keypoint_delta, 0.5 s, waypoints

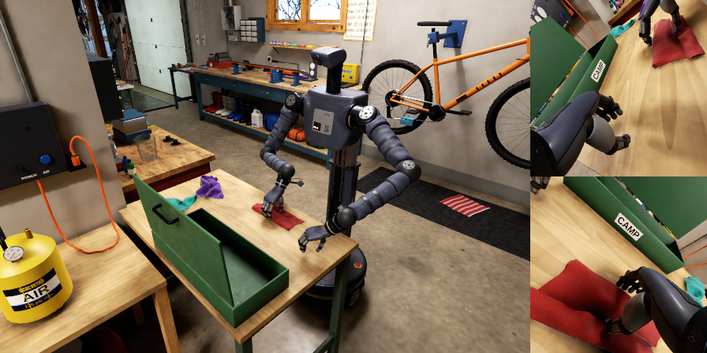R 27 900 1318, -1 100 -2, -71 -2 -70, 69, tips 15 5 124, 21 89 125, 4 89 125, -13 89 122, -27 89 109. L 171 885 1041, -12 99 3, 96 13 -24, 39, tips 15 -20 124, 21 -74 125, 4 -74 125, -13 -74 121, -28 -76 110. Base. Camera 926, -1 46 89, 100 2 0

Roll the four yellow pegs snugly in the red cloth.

R499465515494501496505500498t500502500i500501500m500500501r500499500l499501500 L493464585524498509507505473t500503500i500496500m500495500r500496500l500496500 B500500500
